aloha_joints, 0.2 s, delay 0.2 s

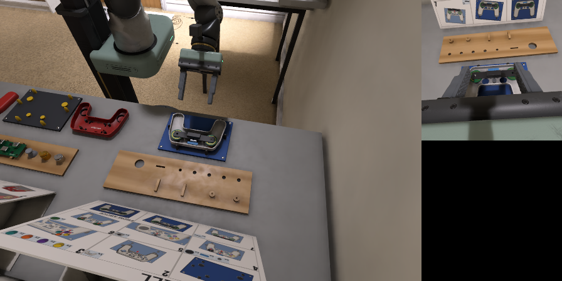R joints 33 18 12 137 -93 53 -33, 357 -311 150, 0 -82 -57, -100 0 0, 70. Torso joints 443. Base. Camera 489 -742 615, -11 54 -83, 98 20 0
[0.582, 0.310, 0.216, 2.384, -1.624, 0.923, -0.571, 0.64, 0.443, 0.000, 0.000, 0.000]

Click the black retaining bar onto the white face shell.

done
